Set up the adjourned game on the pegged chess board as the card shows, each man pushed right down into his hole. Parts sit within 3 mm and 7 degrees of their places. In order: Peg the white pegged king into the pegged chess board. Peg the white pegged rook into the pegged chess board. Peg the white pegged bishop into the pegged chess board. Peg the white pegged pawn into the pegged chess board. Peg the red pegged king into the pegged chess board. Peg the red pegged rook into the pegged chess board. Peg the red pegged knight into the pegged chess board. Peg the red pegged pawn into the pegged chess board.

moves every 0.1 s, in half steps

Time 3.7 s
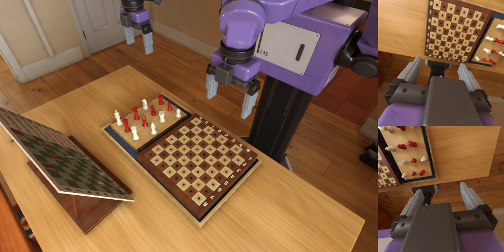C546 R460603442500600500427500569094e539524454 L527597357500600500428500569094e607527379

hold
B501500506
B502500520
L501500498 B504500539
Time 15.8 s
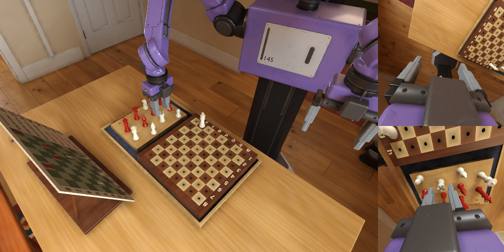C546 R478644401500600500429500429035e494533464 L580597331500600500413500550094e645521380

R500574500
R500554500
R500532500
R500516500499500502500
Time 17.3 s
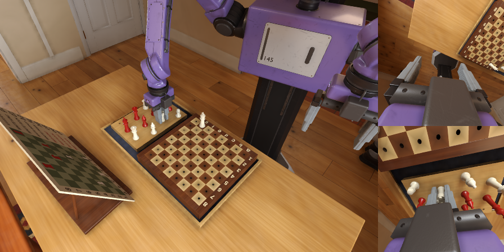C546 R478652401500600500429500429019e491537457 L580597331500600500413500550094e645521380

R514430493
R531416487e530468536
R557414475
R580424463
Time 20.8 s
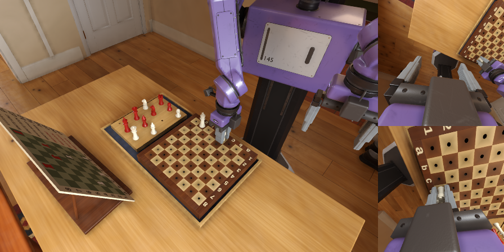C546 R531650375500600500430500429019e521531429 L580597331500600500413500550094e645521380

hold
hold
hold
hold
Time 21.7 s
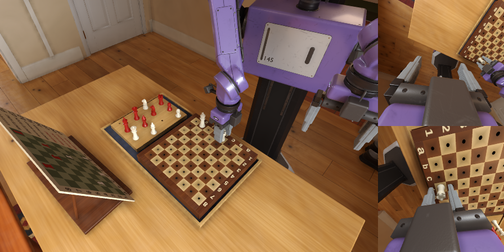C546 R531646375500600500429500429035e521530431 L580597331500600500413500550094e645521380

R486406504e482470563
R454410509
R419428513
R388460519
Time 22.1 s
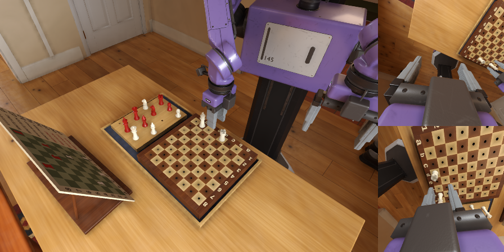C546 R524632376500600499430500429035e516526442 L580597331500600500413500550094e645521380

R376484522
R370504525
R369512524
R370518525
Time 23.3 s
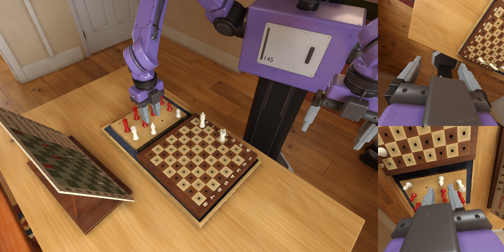C546 R472636386500600500430500429035e493536454 L580597331500600500413500550094e645521380

hold
hold
R500522500
R501546498
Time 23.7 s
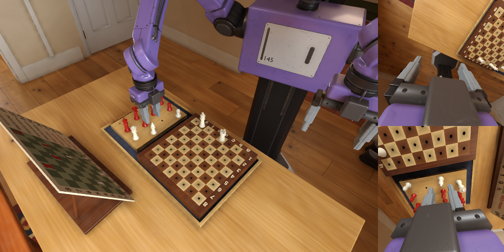C546 R472636386500600500430500429035e493536454 L580597331500600500413500550094e645521380

R500574500
R500582497
R500574500
R500554500
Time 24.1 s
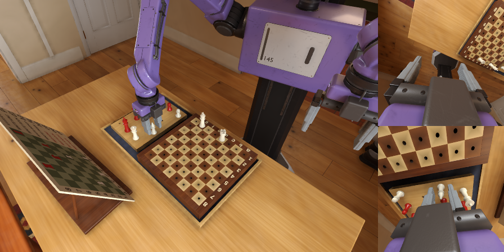C546 R472651386500600500430500429035e490541448 L579597331500600500413500550094e645521380

R500532500
R500516500
hold
hold
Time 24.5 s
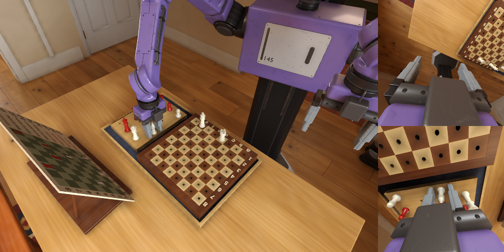C546 R472654386500600500430500429035e489543446 L580597331500600500413500550094e645521380

hold
R500498500500500500465
hold
hold
R500500500
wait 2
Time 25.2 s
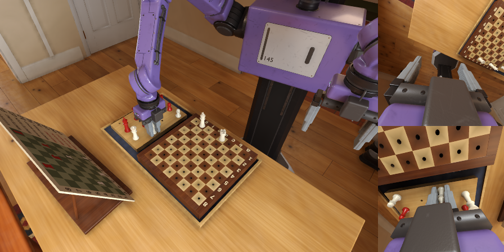C546 R472654386500600500430500429019e489543446 L580597331500600500413500550094e645521380

R500478500
R504456498
R524436486
R554430472
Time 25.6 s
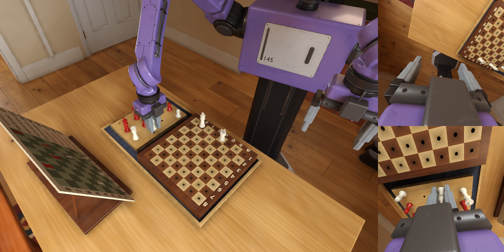C546 R474646385500600500430500429019e491540449 L579597331500600500413500550094e645521380

R585444456e541468482
R606462445e545474465
R616482438e548484449
R620492436e553490440
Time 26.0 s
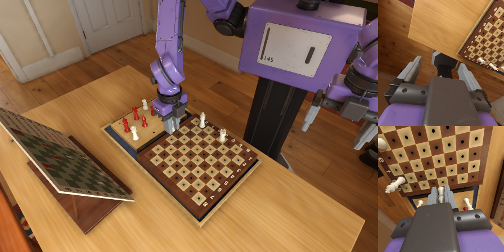C546 R492640375499600500430500429019e499535443 L580597331500600500413500550094e645521380

R620498436e555494437
R622502435e558500436
R622506435e559506435
R620510436e561512436
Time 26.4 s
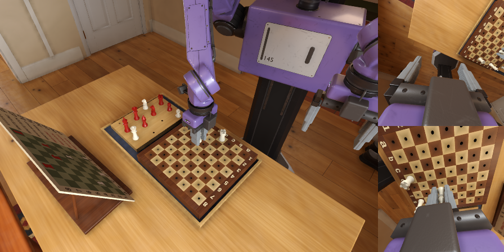C546 R511640365500600500430500429019e509535432 L580597331500600500413500550094e645521380

R614514441e558516439
R602520446e553522442
R573528462
R543532476
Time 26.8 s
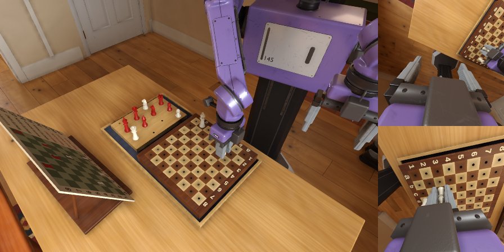C546 R530644355500600500430500429019e519538421 L580597331500600500413500550094e645521380

R519524490
hold
hold
hold
hold
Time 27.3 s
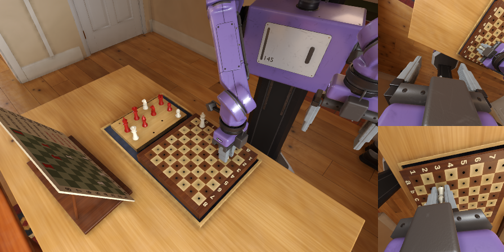C546 R531646354500600500430500429019e520540419 L580597331500600500413500550094e645521380

R498504499
R498510499
R497512500
R499512502
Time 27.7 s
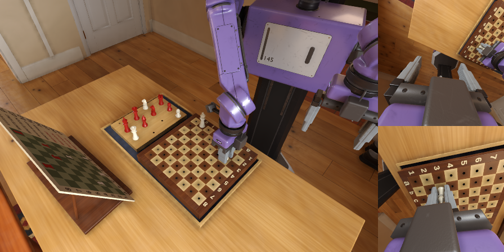C546 R531648354500600500430500429019e520540419 L580597331500600500413500550094e645521380

R500518500
R500522500
R500520500
hold
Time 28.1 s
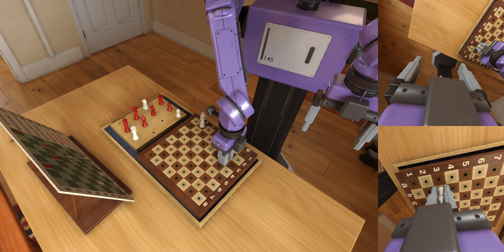C546 R531650354500600500430500429019e520542417 L580596331500600500413500550094e645521380

hold
hold
R500502500
R500500500500500500516
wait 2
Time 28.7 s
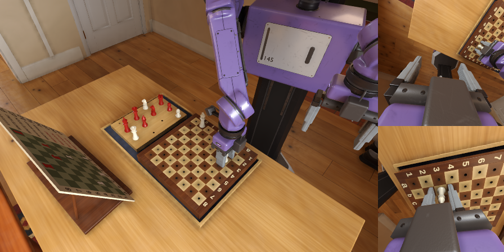C546 R531651354500600500430500429035e520542417 L580597331500600500413500550094e645521380

hold
R500496500
R500480500
R499458502
R498428506
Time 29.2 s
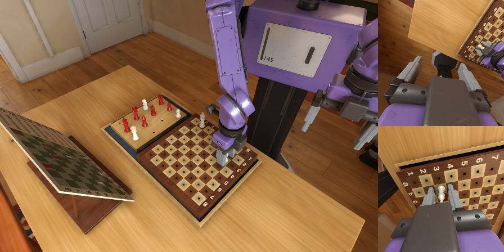C546 R531648354500600500430500429035e520540419 L580597331500600500413500550094e645521380

R491408514
R478400533
R463408555
R446434575
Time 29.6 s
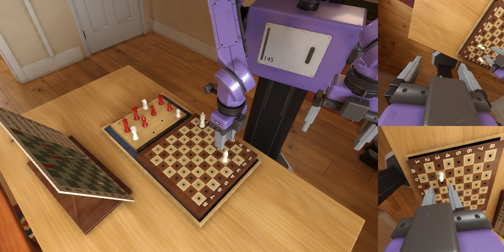C546 R528631358500600499430499429035e518532429 L580597331500600500413500550094e645521380

R436460590
R428488599
R427506603
R427518603
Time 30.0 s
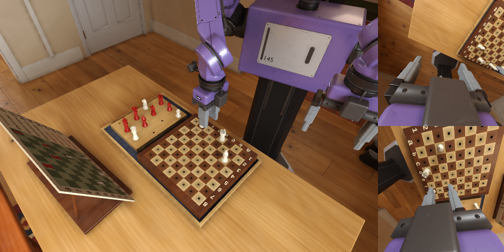C546 R516627375500600499430499429035e512526446 L580597331500600500413500550094e645521380

R429526602
R427528601e461502579
R427530601e463506579
R431528596e469510578
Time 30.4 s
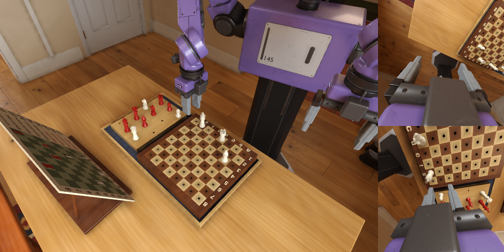C546 R504631392500600499429500429035e505526460 L580597331500600500413500550094e645521380

R438526591e470514574
R453522573e442540582
R465516552e401586595
R479510529e409590575
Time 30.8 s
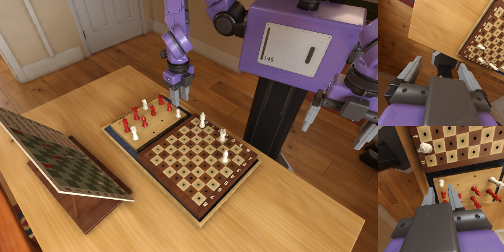C546 R495635406501600500430500429035e495532475 L580597331500600500413500550094e645521380

R485506511e446560541
Re484520510
hold
hold
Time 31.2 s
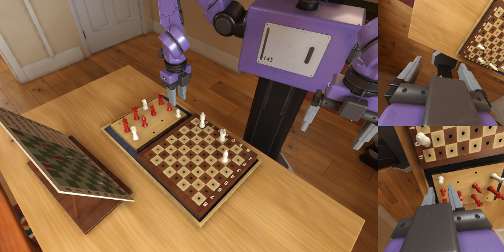C546 R493635407500600500429500429035e488540481 L580597331500600500413500550094e645521380

hold
hold
hold
R499500502
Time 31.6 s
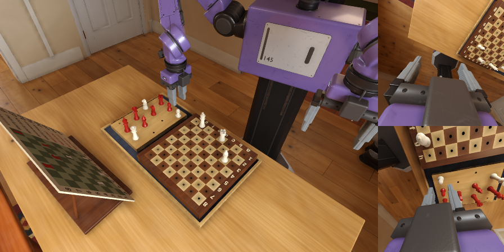C546 R493636407500600500429500429035e488540481 L579597331500600500413500550094e645521380

hold
hold
hold
R500524500e490508490
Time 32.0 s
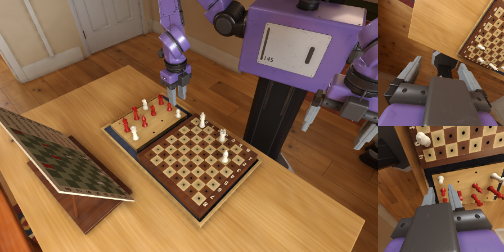C546 R493636407500600500429500429035e488540481 L580597331500600500413500550094e645521380

R501548498e482514478
R501574498e475522464
R500582500e476522457
R500574500e479520459
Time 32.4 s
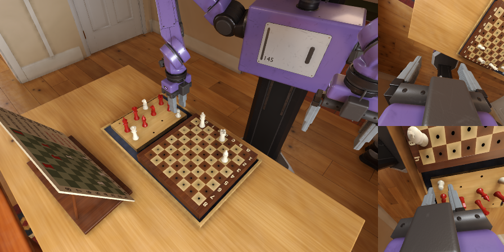C546 R493646407500600500429500429035e485543475 L580597331500600500413500550094e645521380

R500554500e484516469
R500532500e491510482
Re496506492
R500506500
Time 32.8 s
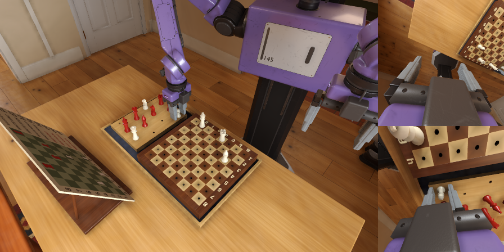C546 R493654407500600500430500429035e483545471 L580597331500600500413500550094e645521380

hold
R500500500
R500498500500500500465
hold
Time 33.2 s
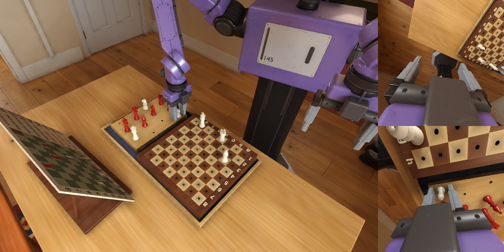C546 R493654407500600500429500429033e483545471 L580597331500600500413500550094e645521380

hold
hold
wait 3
R500480500
R501458496
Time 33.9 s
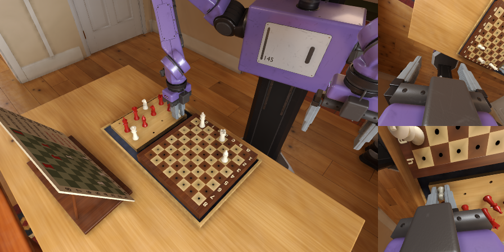C546 R493653407500600500429500429019e483545471 L580597331500600500413500550094e645521380

R507434479
R513426456e520476491
R523440423e518478447
R530462398e517486410
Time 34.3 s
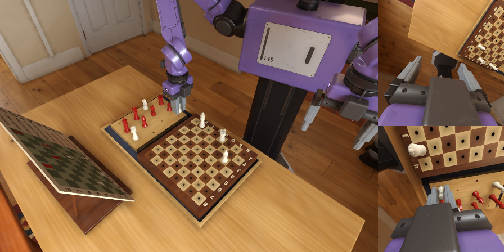C546 R495642401500600500429500429019e486541470 L580596332500600500413500550094e645521380

R537486380500500500500e519494383
R540502377
R540514383
R534524396
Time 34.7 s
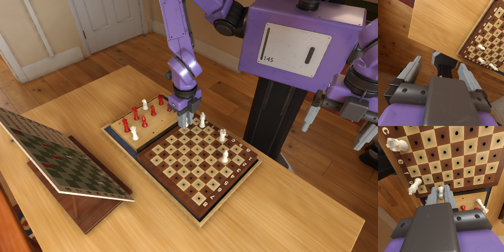C546 R501640380499600501429500429019e490540449 L580597331500600500413500550094e645521380

R523532425
R512536458
R504526483
R501514496
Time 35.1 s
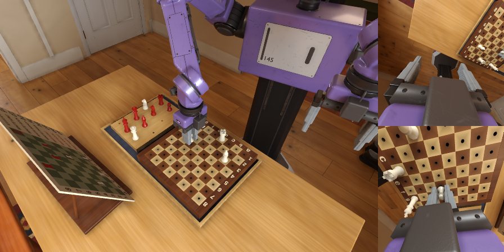C546 R504646370500600500429500429019e493544438 L580597331500600500413500550094e645521380

hold
hold
hold
hold
hold
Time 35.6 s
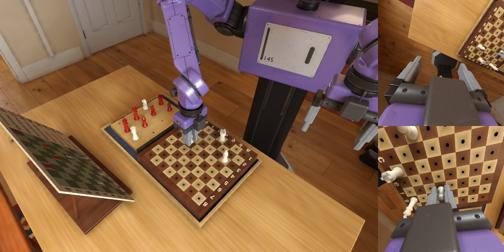C546 R504646370500600500430500429019e493544438 L580597331500600500413500550094e645521380

hold
R500498500
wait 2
R500504500
R502508501
R502512501
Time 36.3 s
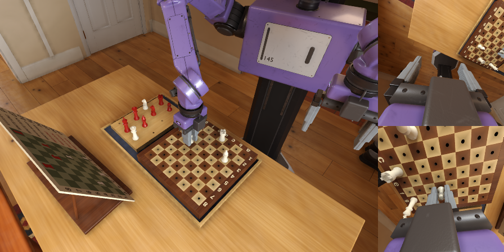C546 R504647370500600500429500429019e492544438 L580597331500600500413500550094e645521380

R502512501
R500518500
R500522500
R500518500
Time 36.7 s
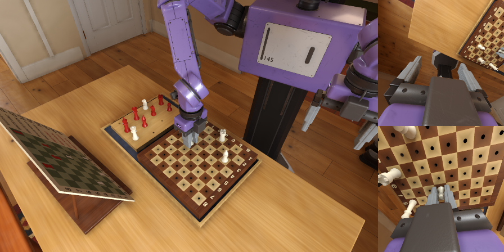C546 R504650370500600500429500429019e492545437 L580597331500600500413500550094e645521380

R500510500
hold
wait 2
R502502501
R500500500500500500516
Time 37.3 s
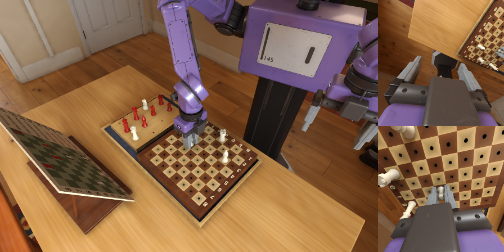C546 R504651370500600500429500429019e492545436 L580597331500600500413500550094e645521380

R500498500
hold
hold
R502496501
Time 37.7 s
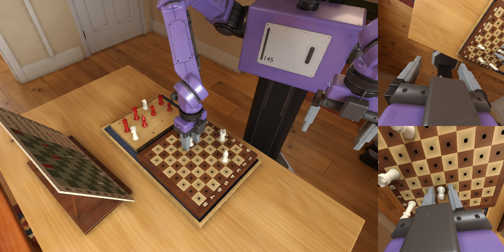C546 R504650370500600500429500429035e493545436 L580597331500600500413500550094e645521380

R502480501
R499458502e496488520
R490430502e495480537
R476412506
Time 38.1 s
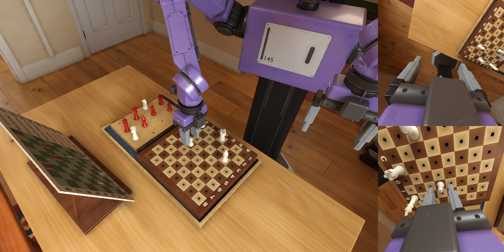C546 R504644370500600500430500429035e492543440 L580597331500600500413500550094e645521380

R449414518
R421428526
R397456534
R384480536e463522555
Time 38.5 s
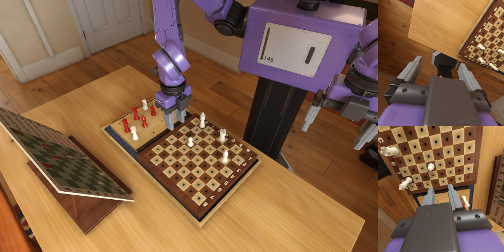C546 R490630374500600499429499429035e489541450 L580597331500600500413500550094e645521380

R380500538
R378510537
R379516540
R380518538
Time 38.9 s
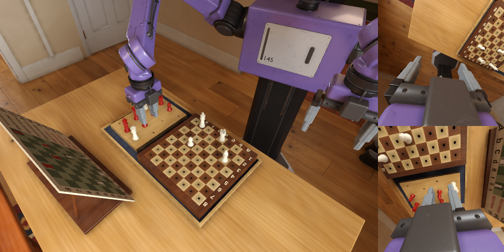C546 R471632380500600500429500429035e483546458 L580597331500600500413500550094e645521380

R387518536e471538525
R397518534
R417514528
R439510520
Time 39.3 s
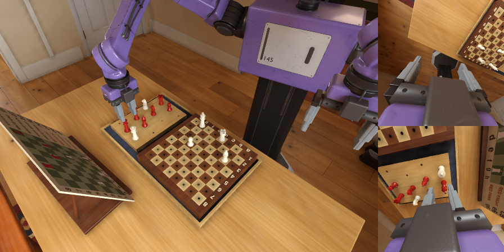C546 R453635387500600500429500429035e478553462 L579597331500600500413500550094e645521380

R468504510
hold
R497500500
hold
R500500500
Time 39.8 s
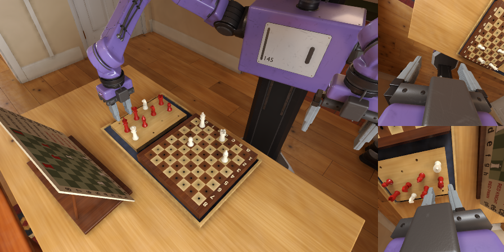C546 R448635388500600500429500429035e478554462 L580597331500600500413500550094e645521380

R500504500
R502522501
R500546503
R500570503
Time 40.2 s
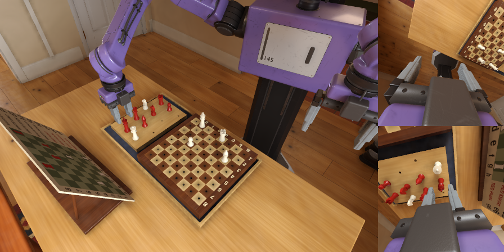C546 R448640388500600500429500429035e477555462 L580597331500600500413500550094e645521380

R499582502
R500574500e487532484
R500556500
R500532500
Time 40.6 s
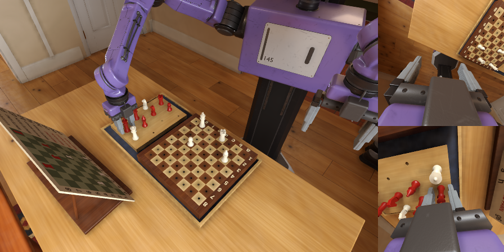C546 R448652388500600500429500429035e475560459 L579597331500600500413500550094e645521380

R500516500
hold
hold
hold
R500500500500500500465
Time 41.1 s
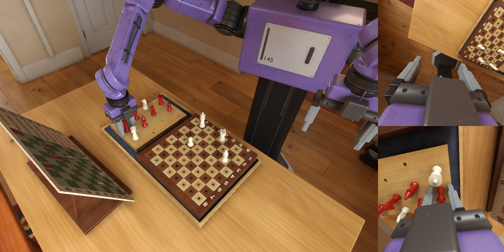C546 R448654388500600500429500429035e475561459 L580597331500600500413500550094e645521380

hold
hold
hold
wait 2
R500480500
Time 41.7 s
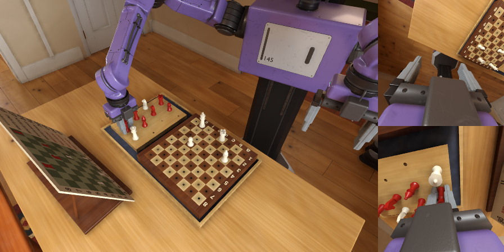C546 R448654388500600500429500429019e475561459 L580597331500600500413500550094e645521380

R500456500
R501422498
R505400494
R521392478
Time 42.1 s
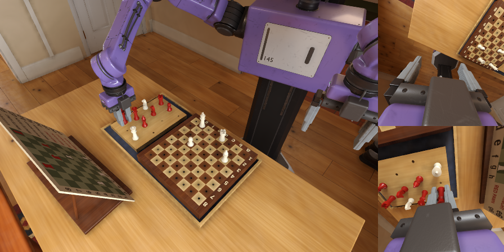C546 R448643388500600500429499429019e477556461 L580597331500600500413500550094e645521380

R539404457e524462481
R559444432e523474454
R571486414
R578526406
